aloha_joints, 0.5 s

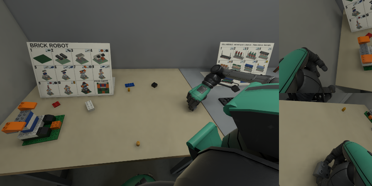R joints 97 107 -114 85 126 -84 -119, 238 -542 18, 0 0 -100, 2 100 0, 14, tips 15 25 124, 15 66 125, 7 43 71, -9 41 63, -21 39 57. L joints 105 83 -73 125 80 -86 45, 435 307 297, -1 -1 -100, -100 -8 1, 21, tips 15 -21 124, 15 -72 125, 7 -43 74, -10 -40 66, -22 -39 60. Torso joints 278. Base. Head -34 40. Camera 109 -48 487, 57 -43 -70, -56 -82 5
[1.835, 1.453, -1.280, 2.174, 1.398, -1.493, 0.792, 0.22, 0.015, -0.021, 0.124, 0.015, -0.072, 0.125, 0.007, -0.043, 0.074, -0.010, -0.040, 0.066, -0.022, -0.039, 0.060, 1.691, 1.860, -1.986, 1.491, 2.197, -1.468, -2.077, 0.15, 0.015, 0.025, 0.124, 0.015, 0.066, 0.125, 0.007, 0.043, 0.071, -0.009, 0.041, 0.063, -0.021, 0.039, 0.057, 0.278, 0.000, 0.000, 0.000, -0.601, 0.697]

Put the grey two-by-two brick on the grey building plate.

[1.835, 1.454, -1.281, 2.173, 1.398, -1.492, 0.791, 0.22, 0.015, -0.022, 0.124, 0.015, -0.072, 0.125, 0.007, -0.043, 0.075, -0.010, -0.040, 0.065, -0.021, -0.039, 0.060, 1.693, 1.910, -1.878, 1.618, 2.167, -1.502, -1.945, 0.00, 0.017, 0.050, 0.116, 0.019, 0.043, 0.117, 0.007, 0.044, 0.066, -0.010, 0.041, 0.058, -0.020, 0.040, 0.053, 0.279, 0.000, 0.000, 0.000, -0.599, 0.697]
